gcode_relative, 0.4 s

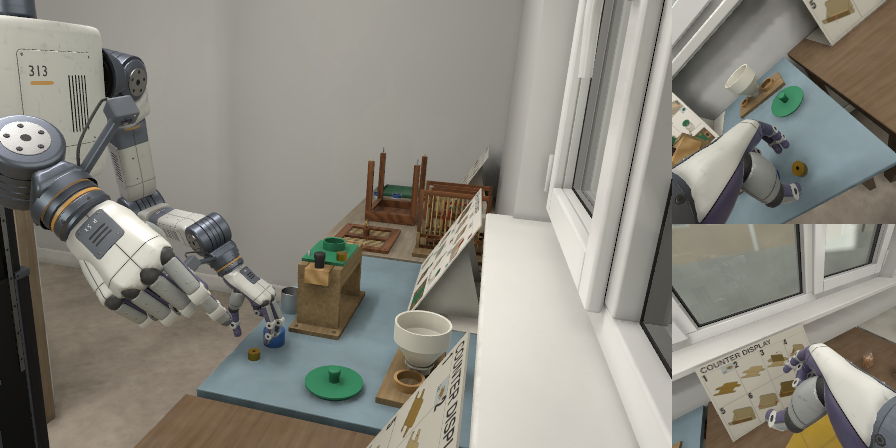R 567 -311 355, 50 50 -71, 71 -71 0, 40, tips 15 9 124, 15 85 125, 6 44 74, -10 40 66, -22 39 59. L 409 157 57, 0 0 -100, -100 0 0, 52, tips 15 -13 125, 24 -80 125, 6 -80 125, -10 -40 66, -21 -39 60. Base. Camera 818 -763 585, -25 93 -28, 96 27 5

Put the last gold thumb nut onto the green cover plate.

T1 G91 G1 X0.0 Y0.0 Z0.0 A0.0 B0.0 C0.0 S39.6
T2 G91 G1 X1.8 Y0.1 Z-29.0 A0.0 B0.0 C0.0 S36.6
T2 M100 (thumb) 0.1 -3.6 0.0
T2 M100 (index) 0.0 4.9 0.0
T2 M100 (middle) 0.0 3.8 0.0
